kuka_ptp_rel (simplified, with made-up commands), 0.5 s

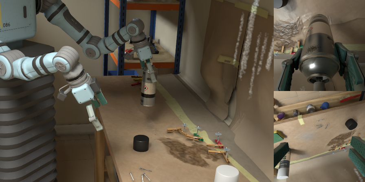R joints 54 -2 57 23 -94 -26, 585 -96 268, 25 42 -87, -58 79 21, 120. L joints 35 25 92 10 -111 39, 482 399 258, 25 24 -94, -71 70 -1, 65. Torso joints 488. Camera 1269 -1003 785, -49 80 -35, 84 54 5

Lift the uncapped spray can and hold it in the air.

R: PTP_REL {A1 -6.17, A2 -0.88, A3 4.66, A4 9.44, A5 8.52, A6 -10.76}
L: PTP_REL {A1 8.94, A2 -17.47, A3 -5.47, A4 -13.53, A5 -1.67, A6 -9.78}
L: GRIP(54.4)
